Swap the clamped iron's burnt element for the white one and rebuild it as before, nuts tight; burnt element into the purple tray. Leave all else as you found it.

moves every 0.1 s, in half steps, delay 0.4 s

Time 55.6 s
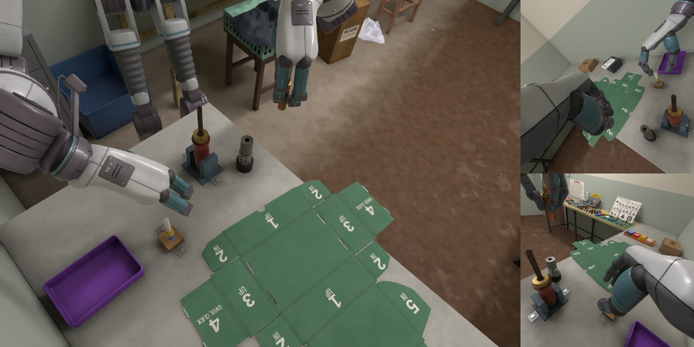C556 R472636331525591533590491457040t522527653i530588655m505588654e370643399 L522608370501600495489505599003t521455653i530434654m505430654e565624479

R503494537535506482500
R503494537535506482500
R503494537535506482500
R504494539535506482500
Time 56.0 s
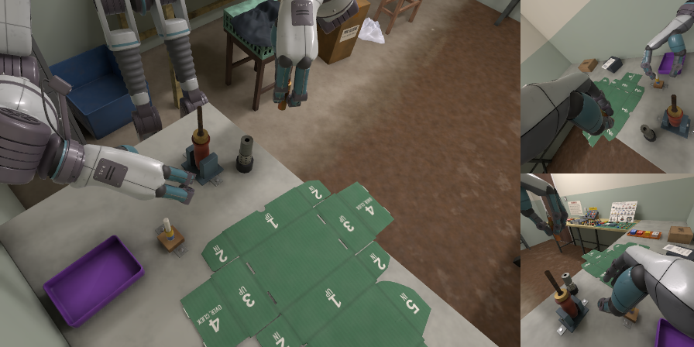C556 R473634339538576553586492450040t522527653i530588655m505588654e373648406 L522608370501600495489505599003t521455653i530434654m505430654e564624479

R502494539537506482500
R504496539536506484500
R505496537533506483500
R504496535528504484500
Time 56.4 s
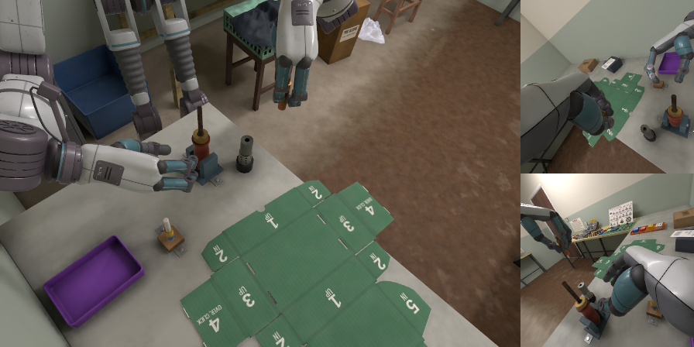C556 R475632347549556567583494444040t522527653i530588655m505588654e377653416 L522608370501600495489505599003t521455653i530434654m505430654e564624479

R502496528523504488500
R502496520515502492500e495506523
Re489500509
R499500502503500499500
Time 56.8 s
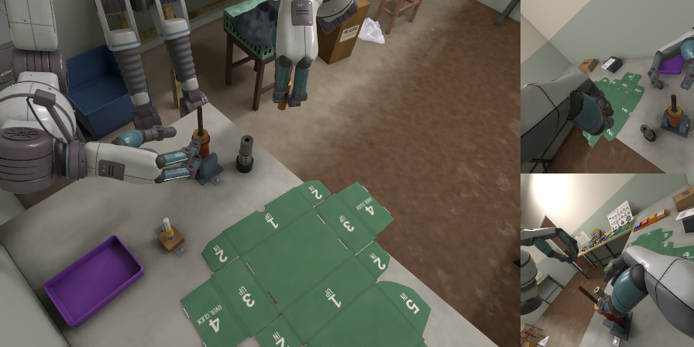C556 R476630354557535575580497440040t522527653i530588655m505588654e379656424 L522608370501600495489505599003t521455653i530434654m505430654e564624479

R500500500502500501500
hold
hold
R506502508t500504500i499496500m501496500
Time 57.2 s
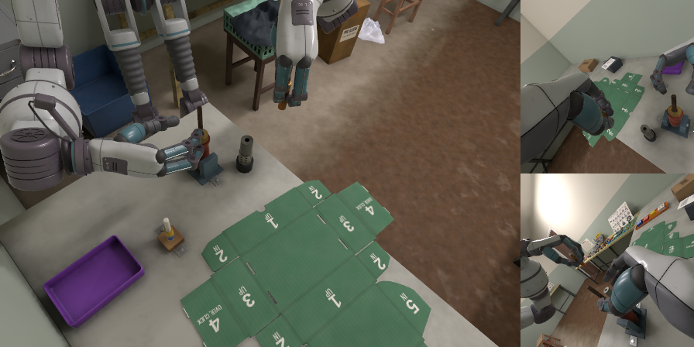C556 R476629358560522577579499439040t522527653i530588655m505588654e379658430 L522608370501600495489506599003t521455653i530434654m505430654e564624479

R513506519t500506500i499494500m501495500
R520508529m500495500e485504514
R525510533t500504500i500494500m500495500e469500511
R522508530t500503500i500494500m500495500e474500510
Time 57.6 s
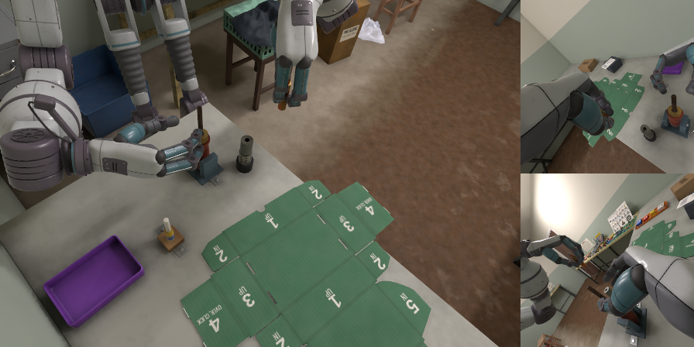C556 R476629358560522577579500439040t522527653i530588655m505588654e379658430 L522608370501600495489505599003t521455653i530434654m505430654e564624479

R516506522t500503500i500494500m500495500
R508504513t500503500i500494500m500495500
Rt499504500i500494500m500495500
R500500500t499504500i500494500m500495500
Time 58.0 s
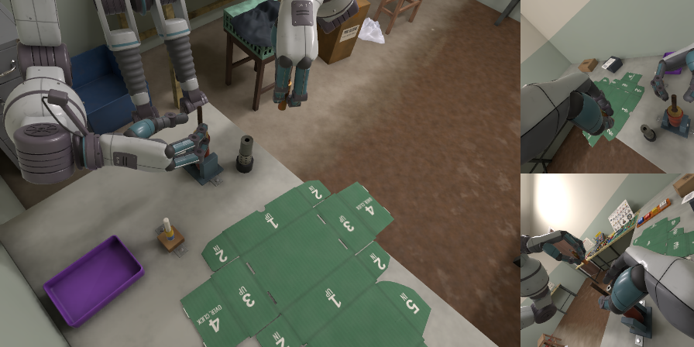C556 R481631364560522577579500439027t522533653i530580655m506581654e375659433 L522608370501600495489505599003t521455653i530434654m505430654e564624479

Rt500504500i500493500m500495500
Rt500504500i500493499m500495500
Rt500504500i500494499m500495500
Rt500504500i500498499m500495500
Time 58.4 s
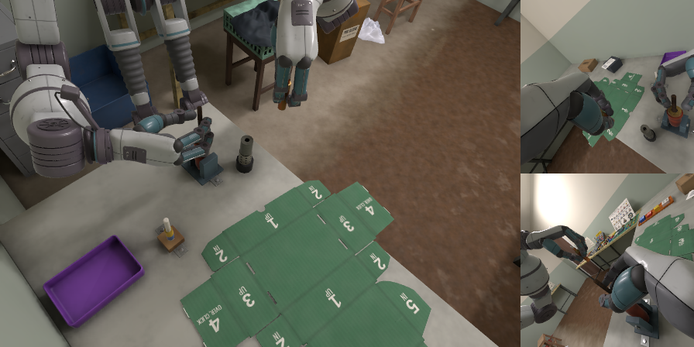C556 R482631367560522577579500439018t522536653i530574655m506576655e375659434 L522608370501600495489505599003t521455653i530434654m505430654e564624479

Rt500501500i500498499m500499499
Rt500505498i500495498m500498498
Rt501509497i500492497m500497498
Rt501511497i500491497m500496498
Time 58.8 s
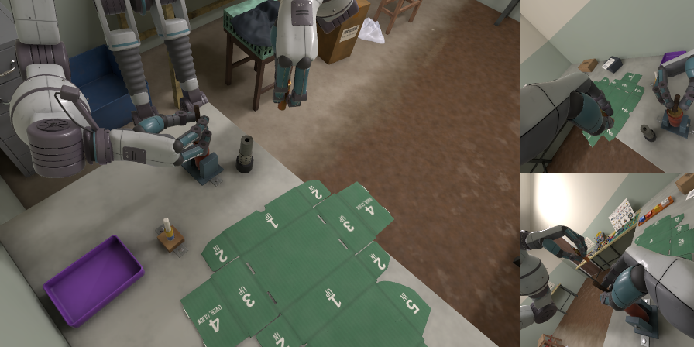C556 R482631366560522577579500439008t521541653i530568655m506571655e375659434 L522608370501600495489505599003t521455653i530434654m505430654e564624479

R500498500
R500486500m500496498
R500470500
R498454499
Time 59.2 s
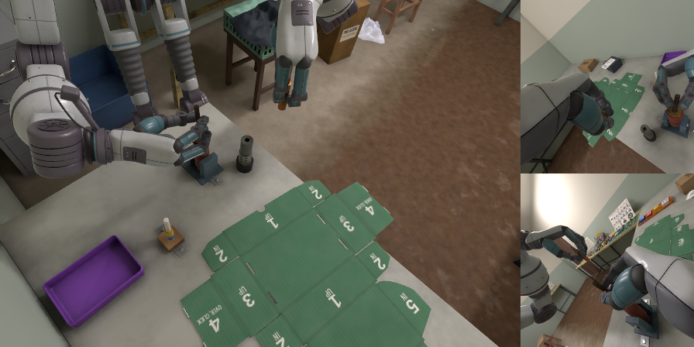C556 R482631366560522577579500439006t521542653i530567655m506570654e375659434 L522608370501600495489505599003t521455653i530434654m505430654e564624479

R497450497497500501500
R492460487494500505500
R484476476489500509500
R475496460482502515500
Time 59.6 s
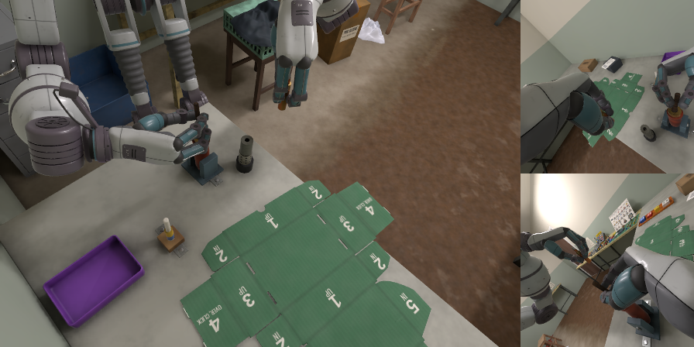C556 R482628366560522577579500439005t521542653i530566655m505570654e375659433 L522608370501600495489505599003t521455653i530434654m505430654e564624479

R470508450477504520500
R466516443473504525500e465472445
R464518442473502527500e465470445
R464518440471502526500
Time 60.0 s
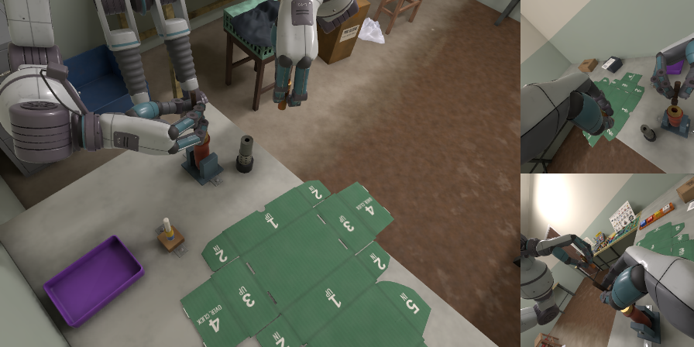C556 R480621363559529575579500438005t521542653i530566655m505569654e372655424 L522608370501600495489505599003t521455653i530434654m505430654e564624479

R464520440469504526500
R466520443469504526500
R465520445470504528500
R467518445470502528500
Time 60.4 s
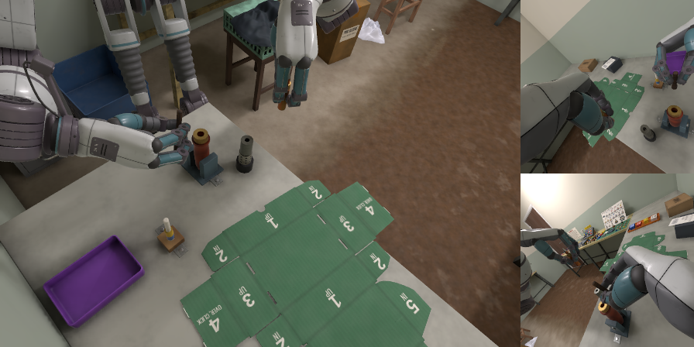C556 R474624353555549568577502437005t521542653i530566655m505569654e366651416 L522608370501600495489505599003t521455653i530434654m505430654e564624479

R467520445471502526500
R467520445471504526500
R467520445469504526500
R469520446468504528500
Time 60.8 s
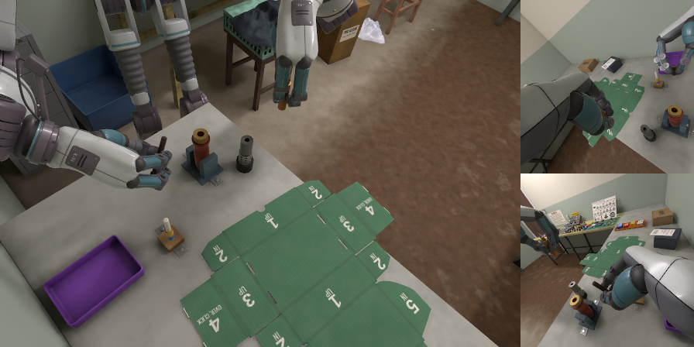C556 R465630339543573552575503434005t521542653i530566655m505569654e357642404 L522608370501600495489505599003t521455653i530434654m505430654e564624479

R468522448471504526500e483478480
R469522446471504526500
R467524445469502526500
R468524444468502528500
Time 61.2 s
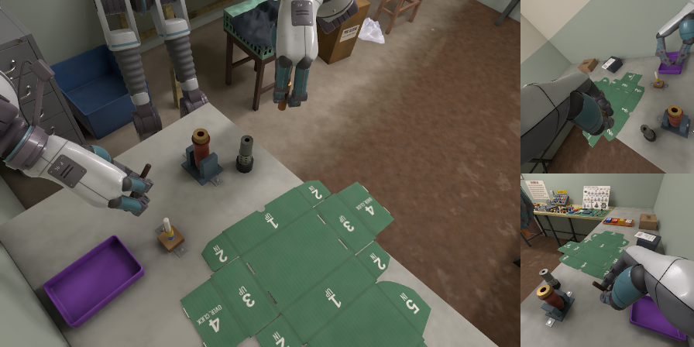C556 R458634328531588537573503432005t521542653i530566655m505569654e353638400 L522608370501600495489505599003t521455653i530434654m505430654e564624479

R468524444471504526500
R467524445471504524500
R470526449474502523500t502511497m501497499
R475534459477502520500
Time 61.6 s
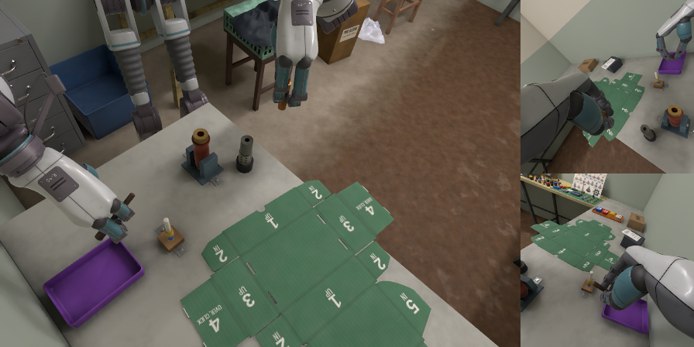C556 R450640315512598515571502430005t521542653i530566655m505569654e348632395 L522608370501600495489505599003t521455653i530434654m505430654e564624479

R483542469483502514500
R490546484491502508500
R495540494495500503500
R500522500
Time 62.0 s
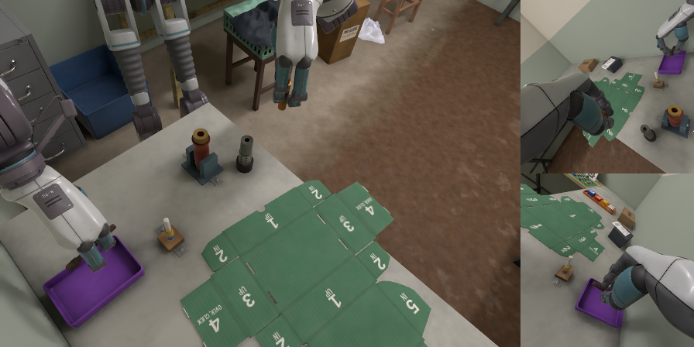C556 R444644304496600498570501428005t521542653i530566655m506569654e346630393 L522608370501600495489505599003t521455653i530434654m505430654e564624479

hold
R500500500
hold
hold
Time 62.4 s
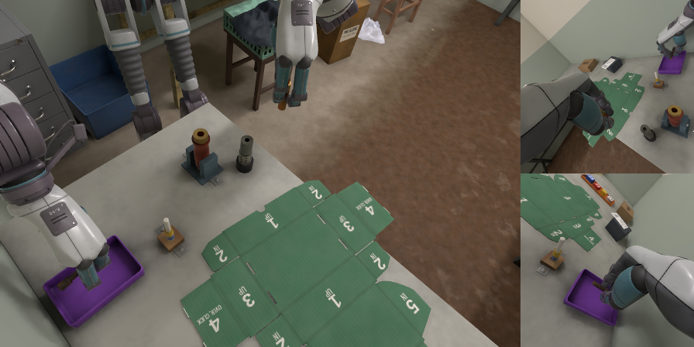C556 R441653299489599490569500427005t522542653i530566655m506570654e345630395 L522608370501600495489505599003t521455653i530434654m505430654e564624479

hold
R500510500
R500524500
R500542500
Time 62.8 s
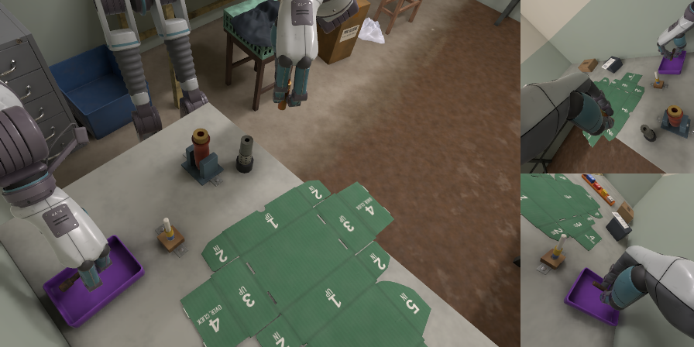C556 R441654299490599490569500428005t522542653i530566655m506570654e345631395 L522608370501600495489505599003t521455653i530434654m505430654e564624479

R500550500
R500546500
R500536500
R500524500
